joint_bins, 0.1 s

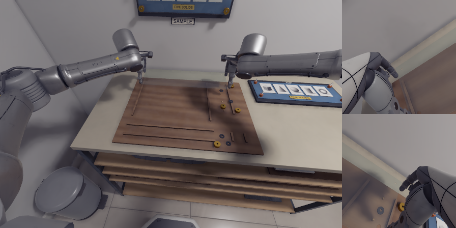R joints 87 54 -96 95 57 -53 78, 779 -202 81, 0 -1 -100, 100 -3 0, 54, tips 11 3 134, 16 99 136, 7 47 80, -11 43 71. L joints 65 51 -62 95 48 -72 63, 772 224 78, 0 0 -100, -100 -6 0, 54, tips 11 -3 134, 15 -98 135, 7 -47 77, -11 -44 68. Torso joints 598. Base. Camera 135 11 515, 66 7 -75, 11 -99 0

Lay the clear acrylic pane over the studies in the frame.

128 128 128 128 128 128 128 128 128 131 128 126 126 128 128 128 128 128 128 127 128 128 128 128 128 128 128 129 128 128 128 128 128 128 128 128 128 128 128 128 128 128 111 128
